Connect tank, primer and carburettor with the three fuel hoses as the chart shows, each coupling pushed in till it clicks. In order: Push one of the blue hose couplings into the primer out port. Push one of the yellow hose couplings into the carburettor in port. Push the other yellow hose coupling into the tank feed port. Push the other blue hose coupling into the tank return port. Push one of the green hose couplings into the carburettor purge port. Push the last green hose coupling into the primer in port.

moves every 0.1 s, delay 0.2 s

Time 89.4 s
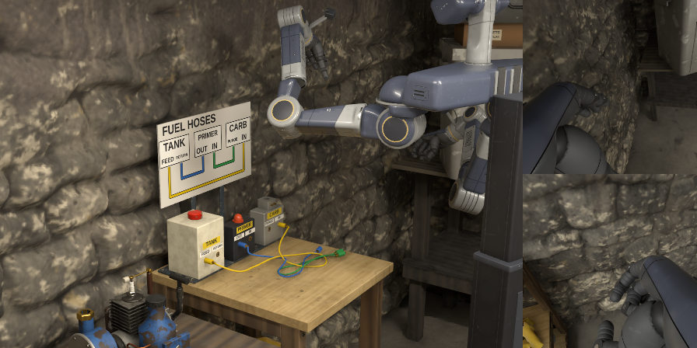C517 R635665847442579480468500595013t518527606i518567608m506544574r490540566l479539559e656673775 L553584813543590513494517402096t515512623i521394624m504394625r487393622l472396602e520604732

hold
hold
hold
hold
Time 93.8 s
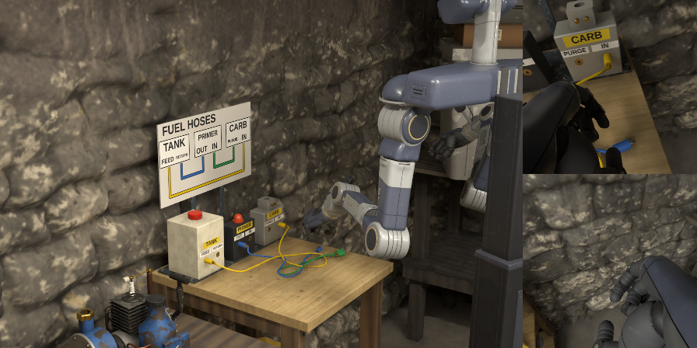C517 R645664849441579483473500596013t518527606i518567608m506544574r490540566l479539559e663673778 L549715803518590540591500458013t517473606i517433607m507457574r491460566l479461559e581676694

hold
L500500498500499500500
hold
hold
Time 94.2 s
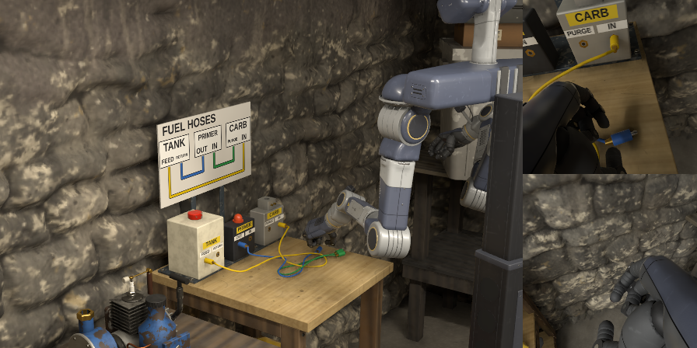C517 R645664850441579483473500596013t518527606i518567608m506544574r490540566l479539559e663673777 L549722803514591540594500466013t517473606i517433607m507457574r491460566l479461559e582676695

hold
hold
L501499498
hold
L500499498
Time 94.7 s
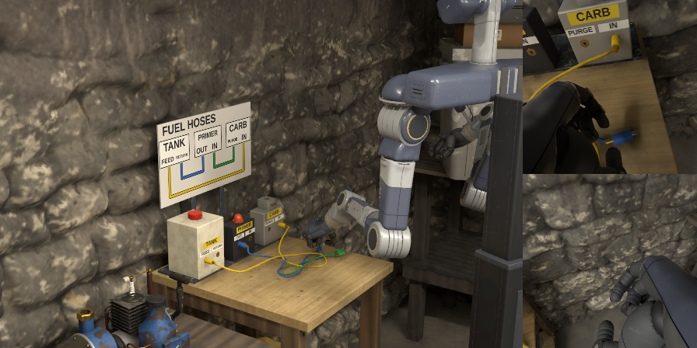C517 R645664849441579483473500596013t518527606i518567608m506544574r490540566l479539559e663673777 L549722803514591540594500467013t517473606i517433607m507457574r491460566l479461559e583677696

hold
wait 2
L498500503
L497503506
L498508506
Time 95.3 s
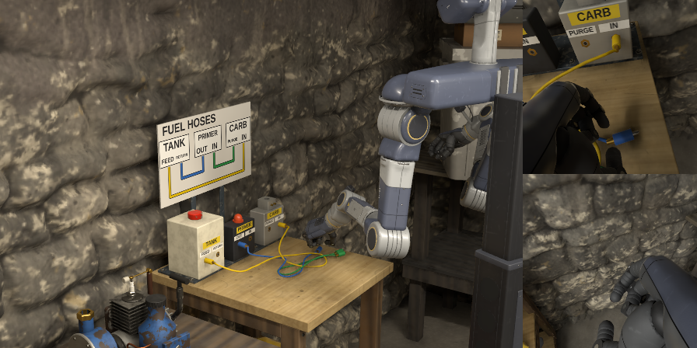C517 R645664849441579483473500596013t518527606i518567608m506544574r490540566l479539559e663673777 L549722803514591540594500467013t517473606i517433607m507457574r491460566l479461559e582676695

L499511504
L500511502
L499509500
L499509499
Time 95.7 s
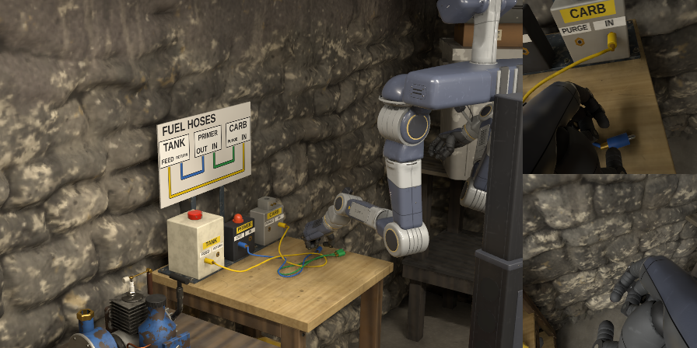C517 R645664849441579483473500596013t518527606i518567608m506544574r490540566l479539559e663673777 L548725806514591540594500466013t517473606i517433607m507457574r491460566l479461559e596677703

L500510499
L501508499
L501505499
Lr499500500
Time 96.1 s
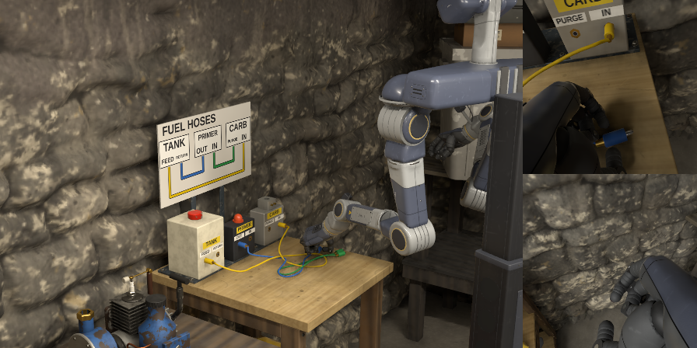C517 R645664849441579483473500596013t518527606i518567608m506544574r490540566l479539559e663673777 L547729806514591540594500467013t517473606i517433607m507457574r491460566l479461559e600677705

hold
hold
Lt500499500i500501500
Lt501495500i501505500
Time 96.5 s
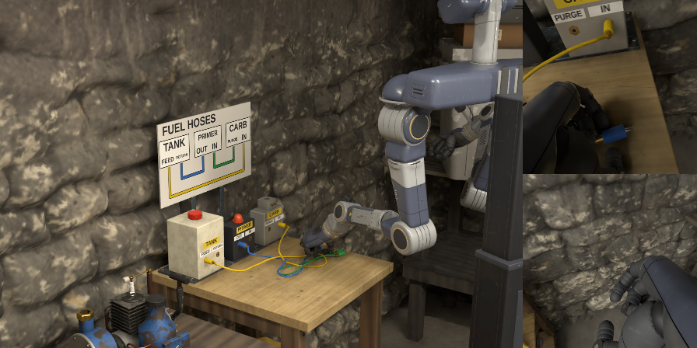C517 R645664849441579483473500596013t518527606i518567608m506544574r490540566l479539559e663673777 L547730806513591540594501467013t517473606i517433607m507457574r490460566l479461559e600677706

L501501499500500499500
Li500505500
Lt500498500i500505500
Li500505500
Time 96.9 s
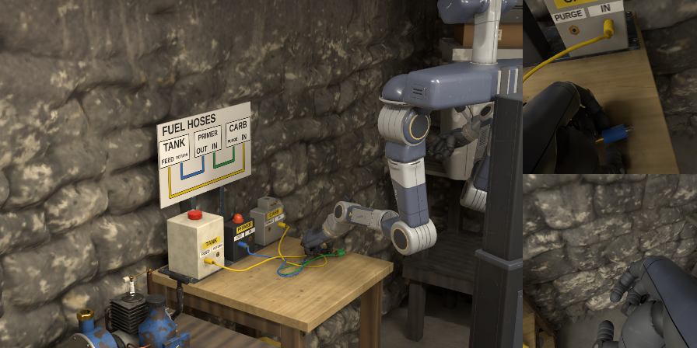C517 R645664849441579483473500596013t518527606i518567608m506544574r490540566l479539559e663673777 L547730806513591540594501467008t518470606i518437608m507457574r490460566l479461559e601677706

Lt500498500i500500501
Lt500498499i500503499
Lt501494497i502508496m500500497r500500498l500499498
Lt501490495i502512494r500500497l501500497
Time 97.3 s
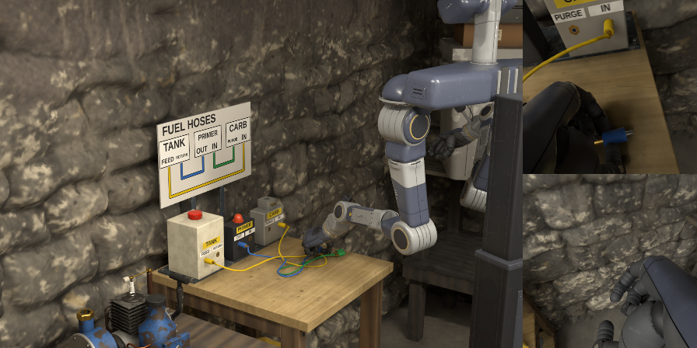C517 R645664849441579483473500596013t518527606i518567608m506544574r490540566l479539559e663673778 L547730806514591539594500467004t518468607i518441608m507457574r490460566l479461559e601677706

Lt501489495i502511494m500500497l501499497
Li502511494m500500497r500500497
L502500499t501489495m500500497r500500497l500500498
L502498499m500500497l500500498
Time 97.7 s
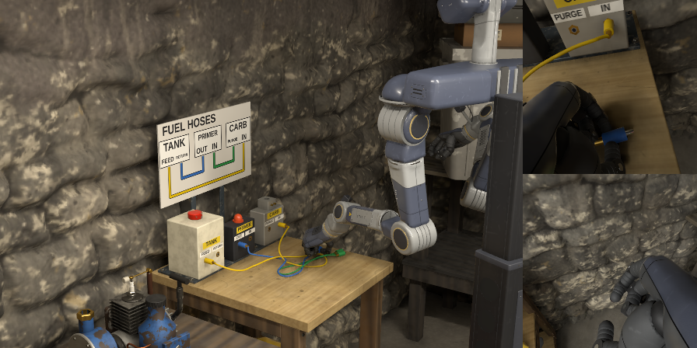C517 R645664849441579483473500596013t518527606i518567608m506544574r490540566l479539559e663673778 L547730806514591539594500467002t518467606i518443607m507457571r490460563l479461557e601677706

L501495499m500500497r500500497l500500498
L501491499
L501488499t501489494m500500497r500499497l500499498
L500487498
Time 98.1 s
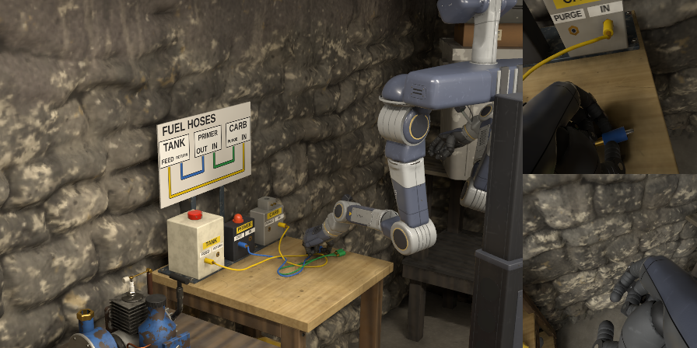C517 R645664849441579483473500596013t518527606i518567608m506544574r490540566l479539559e663673777 L547730806514591539594500467002t518467606i518443607m507457567r490460560l479460554e600677706

L500487498
L500490498m500499498r500499498l500499498
hold
hold
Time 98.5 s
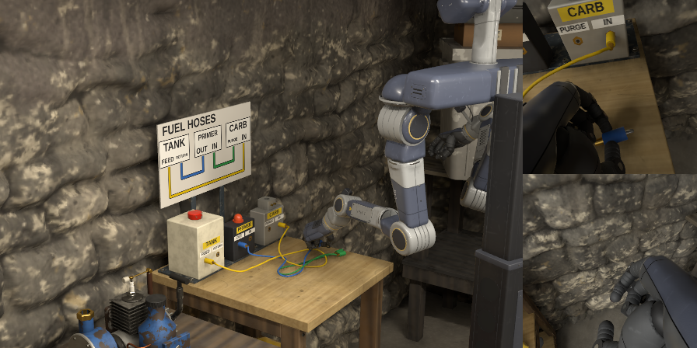C517 R645664849441579483473500596013t518527606i518567608m506544574r490540566l479539559e663673778 L547724806514591540594500467002t518466606i518443607m507457564r490459558l478459552e600677705

L501497499
L501486498
L501474496
L496463489e495501495
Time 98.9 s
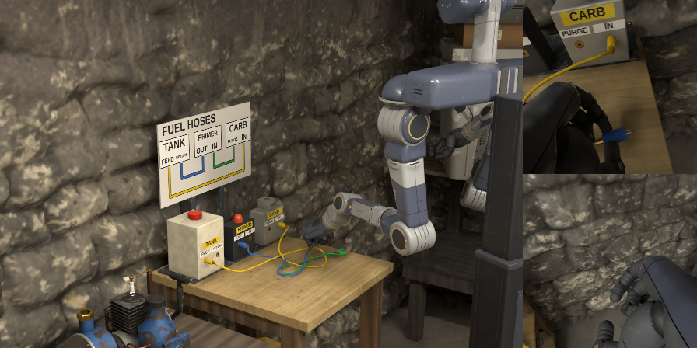C517 R645664849441579483473500596013t518527606i518567608m506544574r490540566l479539559e663673777 L547723806514591540594500467002t518466606i518443607m507456563r490458556l478458551e600677705

L489458482500499500500e504500499
L480462474502496499500e515498504
L473471468503492499500e521496507
L469481465505485499500
